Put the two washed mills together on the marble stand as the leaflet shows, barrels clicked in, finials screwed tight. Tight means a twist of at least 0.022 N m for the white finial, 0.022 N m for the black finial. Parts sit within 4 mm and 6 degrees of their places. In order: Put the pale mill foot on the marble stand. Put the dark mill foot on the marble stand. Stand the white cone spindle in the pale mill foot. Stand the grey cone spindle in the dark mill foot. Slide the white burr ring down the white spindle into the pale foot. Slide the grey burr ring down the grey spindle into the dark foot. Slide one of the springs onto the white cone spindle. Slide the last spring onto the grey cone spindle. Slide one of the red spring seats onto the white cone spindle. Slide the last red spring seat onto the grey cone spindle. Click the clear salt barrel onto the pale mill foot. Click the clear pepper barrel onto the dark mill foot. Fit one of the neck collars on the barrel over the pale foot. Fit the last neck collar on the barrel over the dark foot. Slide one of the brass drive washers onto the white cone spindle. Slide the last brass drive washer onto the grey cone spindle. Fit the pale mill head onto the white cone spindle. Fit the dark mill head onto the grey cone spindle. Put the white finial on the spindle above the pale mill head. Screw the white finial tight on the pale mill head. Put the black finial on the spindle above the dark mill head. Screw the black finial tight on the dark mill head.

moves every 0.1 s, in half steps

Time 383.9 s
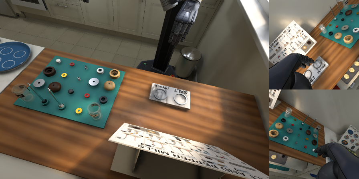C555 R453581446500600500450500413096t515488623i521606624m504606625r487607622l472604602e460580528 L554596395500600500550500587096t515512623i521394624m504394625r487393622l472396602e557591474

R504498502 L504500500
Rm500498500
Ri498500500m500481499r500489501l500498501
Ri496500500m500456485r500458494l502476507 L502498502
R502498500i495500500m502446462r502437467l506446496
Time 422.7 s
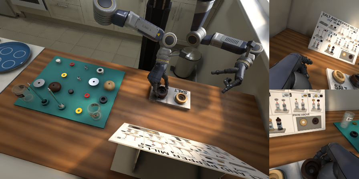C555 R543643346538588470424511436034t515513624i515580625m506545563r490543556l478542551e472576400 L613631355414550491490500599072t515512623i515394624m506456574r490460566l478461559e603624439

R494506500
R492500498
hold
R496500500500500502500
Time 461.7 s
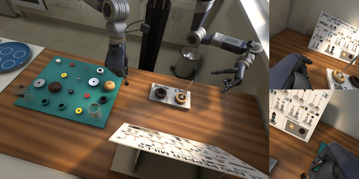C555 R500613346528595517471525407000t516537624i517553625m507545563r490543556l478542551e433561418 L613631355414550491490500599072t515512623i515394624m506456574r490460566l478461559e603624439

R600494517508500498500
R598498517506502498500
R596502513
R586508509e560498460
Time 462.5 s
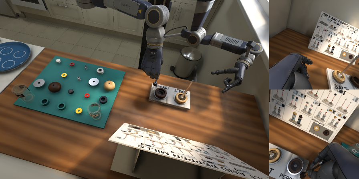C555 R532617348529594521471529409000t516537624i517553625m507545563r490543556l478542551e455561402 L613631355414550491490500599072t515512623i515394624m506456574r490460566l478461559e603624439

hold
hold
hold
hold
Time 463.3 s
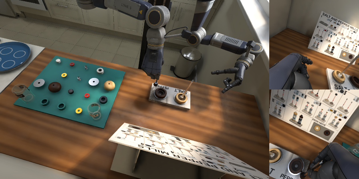C555 R532617348529594520471529409000t516537624i517553625m507545563r490543556l478542551e456561402 L613631355414550491490500599072t515512623i515394624m506456574r490460566l478461559e603624439

hold
hold
hold
R498498502
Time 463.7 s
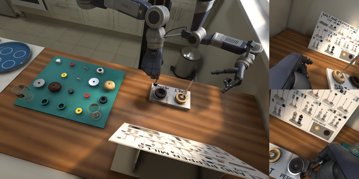C555 R532617348529594520471529409000t516537624i517553625m507545563r490543556l478542551e456561402 L613631355414550491490500599072t515512623i515394624m506456574r490460566l478461559e603624439

Rt501511496i501491497
hold
hold
R508498494
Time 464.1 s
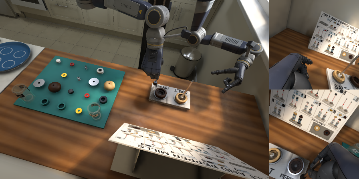C555 R532617348529594520471529409000t516538624i516554626m507545563r490543556l478542551e456561402 L613631355414550491490500599072t515512623i515394624m506456574r490460566l478461559e603624439

R520500484
R528500478
R530502478
R526508480
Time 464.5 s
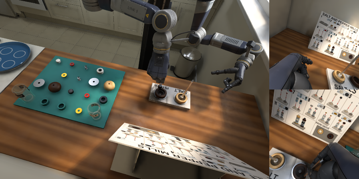C555 R538618343529594521471529409000t516538624i516554626m507545563r490543556l478542551e463561399 L613631355414550491490500599072t515512623i515394624m506456574r490460566l478461559e603624439

R520516484e530502490
R510526492e520506494
R502532498
R498528502
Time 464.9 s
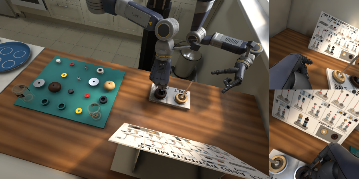C555 R541624341529594521471529409000t516538624i516554626m507545563r490543556l478542551e467563398 L613631355414550491490500599072t515512623i515394624m506456574r490460566l478461559e603624439

R498518504
R498508504
hold
Ri502489496
hold
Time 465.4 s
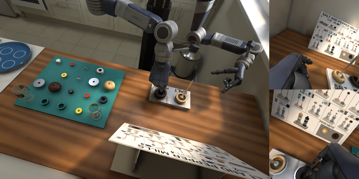C555 R541625341529594520471528409000t516538624i516554626m507545563r490543556l478542551e467564398 L613631355414550491490500599072t515512623i515394624m506456574r490460566l478461559e603624439

hold
R498500504
R498496504
R496498498
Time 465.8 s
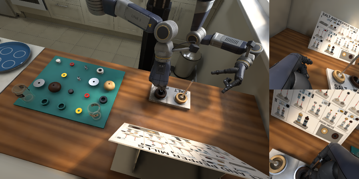C555 R540625341529594520471529409000t516538624i516554626m507545563r490543556l478542551e467564398 L613631355414550491490500599072t515512623i515394624m506456574r490460566l478461559e603624439

R496498492
R496498494
R498498502498500500500
R502498516484500506500
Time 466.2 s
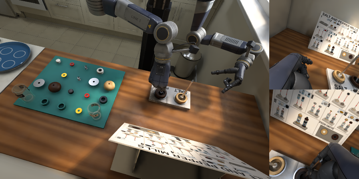C555 R540625340528594519471527408000t516538624i516554626m507545563r490543556l478542551e467564398 L613631355414550491490500599072t515512623i515394624m506456574r490460566l478461559e603624439

R508498532470500510500
R510500540464500512500e490494502
R510504540466500512500e502492498
R506502524478500506500
